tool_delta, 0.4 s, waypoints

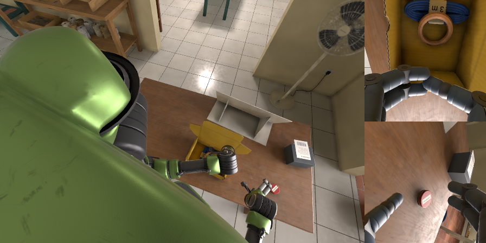R 396 845 85, 60 62 50, 52 -78 35, 64, tips 0 -41 146, 12 40 147, -12 40 147. L 211 829 212, 0 100 0, 46 0 89, 0, tips 0 6 129, 12 -3 130, -12 -3 131. Base. Camera 1725, 0 88 48, 100 0 0

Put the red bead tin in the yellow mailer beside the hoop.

R482521507503524437503t500498500i500501500m500501500 L500500500t500499500i500500500m500500500 B500500500
